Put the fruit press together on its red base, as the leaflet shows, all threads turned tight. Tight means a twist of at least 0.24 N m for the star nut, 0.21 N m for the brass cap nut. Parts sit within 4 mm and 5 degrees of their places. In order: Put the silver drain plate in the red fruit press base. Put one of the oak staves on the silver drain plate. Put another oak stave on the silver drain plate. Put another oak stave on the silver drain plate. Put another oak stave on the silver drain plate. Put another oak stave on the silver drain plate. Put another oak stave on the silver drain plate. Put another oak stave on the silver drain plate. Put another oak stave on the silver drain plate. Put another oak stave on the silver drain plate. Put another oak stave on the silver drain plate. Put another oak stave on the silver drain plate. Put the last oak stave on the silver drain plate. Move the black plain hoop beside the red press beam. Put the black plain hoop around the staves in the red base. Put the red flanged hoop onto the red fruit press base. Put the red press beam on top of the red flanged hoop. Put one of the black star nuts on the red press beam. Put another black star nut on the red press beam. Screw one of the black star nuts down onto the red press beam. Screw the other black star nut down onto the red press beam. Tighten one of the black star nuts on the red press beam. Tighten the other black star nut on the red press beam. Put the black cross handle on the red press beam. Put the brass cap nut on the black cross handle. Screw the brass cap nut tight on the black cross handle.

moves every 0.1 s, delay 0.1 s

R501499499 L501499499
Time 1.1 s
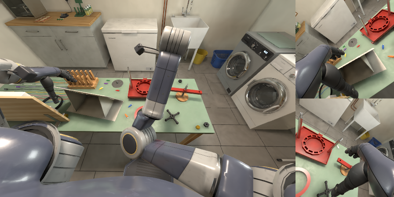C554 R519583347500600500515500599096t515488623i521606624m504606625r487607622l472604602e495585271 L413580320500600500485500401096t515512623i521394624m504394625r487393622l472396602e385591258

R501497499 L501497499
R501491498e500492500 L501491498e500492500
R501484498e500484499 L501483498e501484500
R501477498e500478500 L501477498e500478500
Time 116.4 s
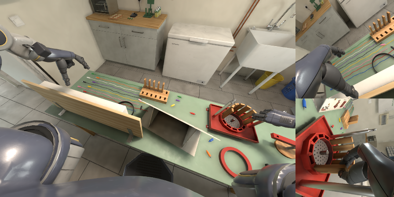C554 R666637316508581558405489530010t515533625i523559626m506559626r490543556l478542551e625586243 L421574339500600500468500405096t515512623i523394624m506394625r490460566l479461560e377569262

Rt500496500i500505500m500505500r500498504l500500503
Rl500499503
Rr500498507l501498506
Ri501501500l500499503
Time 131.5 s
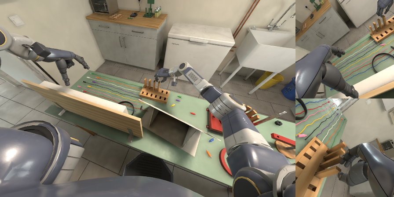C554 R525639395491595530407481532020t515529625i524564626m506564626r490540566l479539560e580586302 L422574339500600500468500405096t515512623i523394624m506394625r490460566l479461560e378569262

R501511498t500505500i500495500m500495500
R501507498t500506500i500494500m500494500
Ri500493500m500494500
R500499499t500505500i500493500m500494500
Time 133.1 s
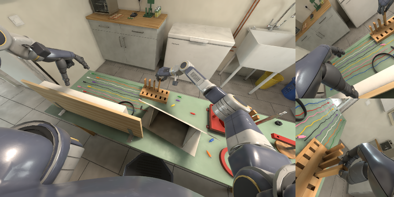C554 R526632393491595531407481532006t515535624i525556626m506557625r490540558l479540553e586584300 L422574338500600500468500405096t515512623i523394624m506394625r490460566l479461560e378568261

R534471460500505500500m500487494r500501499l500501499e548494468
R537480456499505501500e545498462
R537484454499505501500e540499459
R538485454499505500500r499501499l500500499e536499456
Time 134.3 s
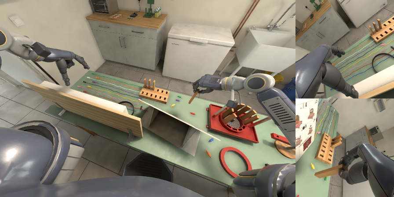C554 R574606340498594533417480552006t515535624i525556626m508557626r490542556l478542551e627581243 L421574339500600500468500405096t515512623i523394624m506394625r490460566l479461560e378569262

R552489470500505500500e498499460
R555490473499505500500e496499467
R556492476499505500500e496498474
R557493479500506500500e496499479
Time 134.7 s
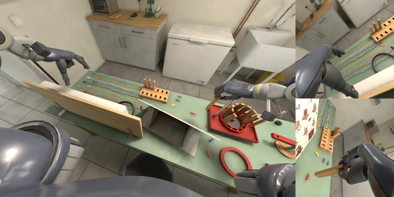C554 R597601327501595532422480559006t515535624i525556626m508557626r490543556l478542551e626582225 L421574339500600500468500405096t515512623i523394624m506394625r490460566l479461560e378569262

R558493481500506500500e498497486
R558494483500505500500e500494492
R558494483500505500500e501492496
R558494483500506500500t505526489m497487493e503490500
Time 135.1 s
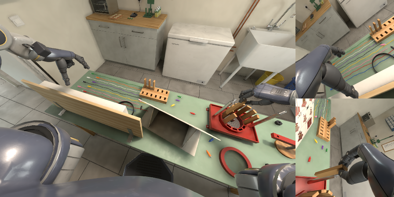C554 R622598319503595533427480565006t515535624i525556626m508557626r490543556l478542551e624580218 L421574339500600500468500405096t515512623i523394624m506394625r490460566l479461560e378568262

R557495483499506500500e504488502
R556499484500505499500e505489506
R554506485500505499500e504493509
R542525488500504500500e501503508
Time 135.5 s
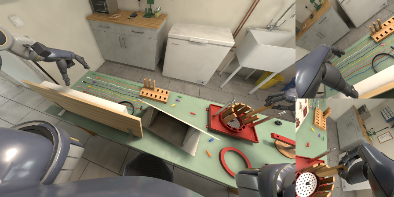C554 R647597312505595532432480571006t516535624i525556626m505557625r490543556l478542551e626576219 L421574339500600500468500405096t515512623i523394624m506394625r490460566l479461560e378569262

R528543492500503499500m500488494
R514554495499502499500
R503554498
R498545500e493519502
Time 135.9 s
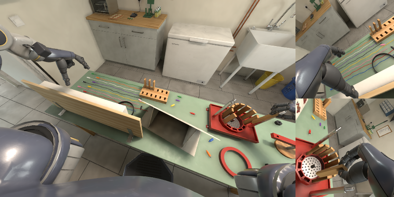C554 R661614308507595532436480574006t516535624i525556626m505557625r490543556l478542551e625581222 L421574339500600500468500405096t515512623i523394624m506394625r490460566l479461560e377569262

R498531499e496511501
R499515499
hold
hold
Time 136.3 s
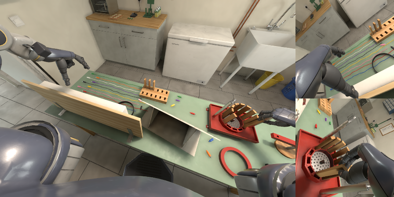C554 R661628308507595531436480574006t516535624i525556626m505557625r490543556l478542551e623587223 L421574339500600500468500405096t515512623i523394624m506394625r490460566l479461560e377569262

hold
Rt503526489i496486494m500489495
hold
R499498499
hold
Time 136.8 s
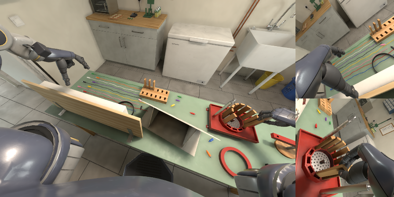C554 R661628308507595531436481574006t515535624i523556626m505557625r490543556l478542551e623587223 L421574339500600500468500405096t515512623i523394624m506394625r490460566l479461560e378569262

hold
hold
R499500501497497498500
R498500503495494496500
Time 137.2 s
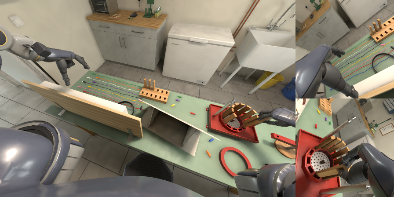C554 R661628308507595531435481574006t515535624i523557626m505557625r490543556l478542551e623587223 L421574339500600500468500405096t515512623i523394624m506394625r490460566l479461560e378569262

R498500502496495496500
R499500500
R499502499
R499504499
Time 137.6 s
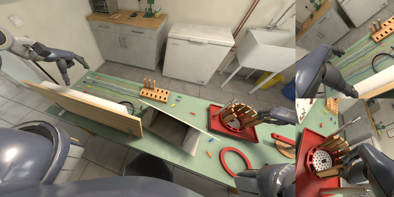C554 R661629309510596526431488571006t515535624i523557626m505557625r490543556l478542551e624585225 L421574339500600500468500405096t515512623i523394624m506394625r490460566l479461560e378569262

R500506499
R500506499
Rt502526489
R499501499
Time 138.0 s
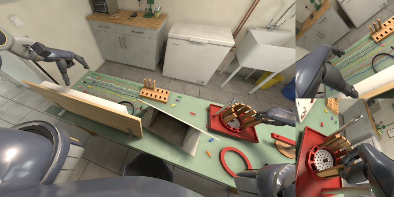C554 R661631309510596527431487571006t515535624i523557626m505557625r490543556l478542551e624586225 L421574339500600500468500405096t515512623i523394624m506394625r490460566l479461560e377569262

hold
hold
R500504499
R499509499
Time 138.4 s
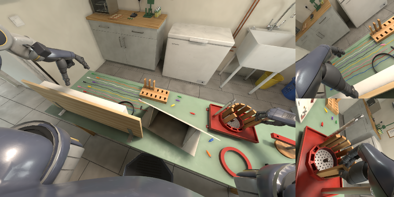C554 R661632309510596527431487571006t515535624i523556626m505557625r490543556l478542551e624587225 L421574339500600500468500405096t515512623i523394624m506394625r490460566l479461560e378569262

R499510500
R500509499
R500505499
hold
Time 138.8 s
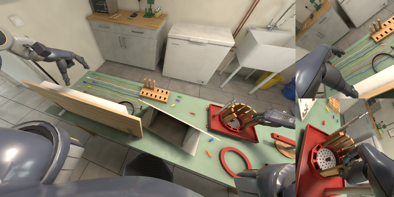C554 R661636309510596527431487571006t515535624i523556626m505557625r490543556l478542551e623589226 L421574339500600500468500405096t515512623i523394624m506394625r490460566l479461560e377569262

hold
Rt502519493i499489496m500492496
Rt500507498i500496499m500497499
Rt500499500i500501500m500501500
Rt500498500i499502500m500502500
Rt500498500i499503500m500503500
Rt500497500i500504500m500504500
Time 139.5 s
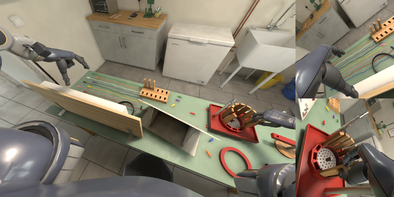C554 R661636309510596527431487571010t515533625i523558626m505558626r490543556l478542551e623589226 L421574339500600500468500405096t515512623i523394624m506394625r490460566l479461560e378569262

Rt500496500i500506500m500505500r500498503l501499504
Rt500497500m501504500r500497504l500499503
Rr500499505l501498506
Rt501500500r500499503l500500503
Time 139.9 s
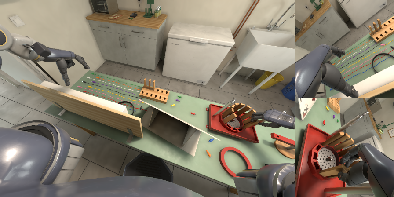C554 R661636309510596527431487571020t514529625i523564626m505564626r490541559l478541553e623589226 L421574339500600500468500405096t515512623i523394624m506394625r490460566l479461560e378569262

Rl500500503
Rr500500502l500500502
R499497500t500501500i501499500r500500502
R498485502r500500502
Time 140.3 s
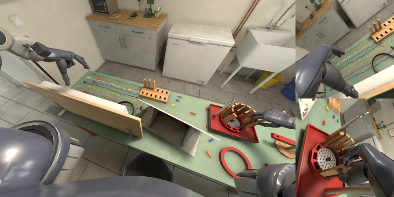C554 R661636309510596527431487571021t515529625i523565626m506564626r490540563l478540558e623589226 L421574339500600500468500405096t515512623i523394624m506394625r490460566l479461560e378569262

R494472506500499500500r500500502l501500501e505487499
R485472520500498500500r500500502e506487505
R475480536501497499500r500500502e505493515
R469489545501496499500l500499501e503499523
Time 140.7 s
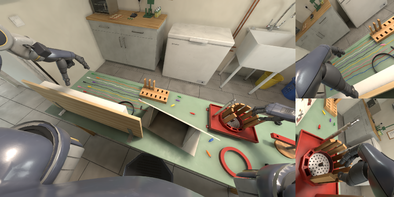C554 R656627316510596527429488569019t515530625i524564626m506564626r490540565l479540559e624585227 L421574339500600500468500405096t515512623i523394624m506394625r490460566l479461560e377569263

R468495547501496499500e502499526
R468499548502496500500e501500530
R468499548502496499500e500499533
R468499547501496499500e498497535
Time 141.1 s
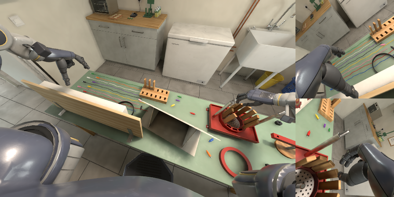C554 R642625337509595529425487565019t515530625i524564626m506564626r490540566l478539560e626584238 L421574339500600500468500405096t515512623i523394624m506394625r490460566l479461560e378568262

R468498547501496499500e495497537
R467499547502496499500e493497539
R467499547502496499500e491495540
R465499545502496499500e489495540
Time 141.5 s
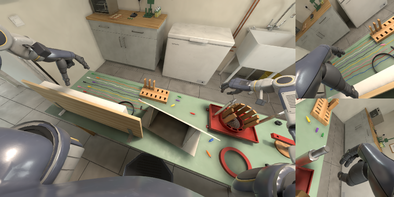C554 R628625358508595531421487560019t515530625i524564626m506564626r490540566l478539560e624583255 L421574339500600500468500405096t515512623i523394624m506394625r490460566l479461560e378569262

R462500542502496499500e486497538
R459501538502496499500e484498536
R456501535502496499500e483497533
R452502531502496499500
